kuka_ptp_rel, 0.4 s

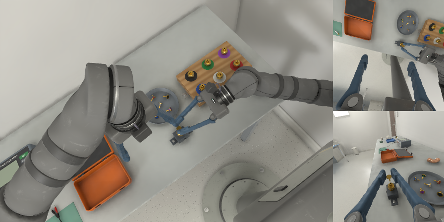R joints 16 25 -43 116 -118 54 -60, 395 107 907, 10 96 -26, 99 -10 1, 15. L joints 92 50 -64 129 -126 142 -149, 363 202 1113, 0 0 -100, 7 -100 0, 124. Camera 164 177 1665, 37 -8 -92, -57 -81 -15

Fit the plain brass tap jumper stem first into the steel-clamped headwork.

R: PTP_REL {A1 -0.30, A2 -0.01, A3 -0.01, A4 -0.32, A5 0.38, A6 -0.37, A7 -0.63}
R: GRIP(8.0)
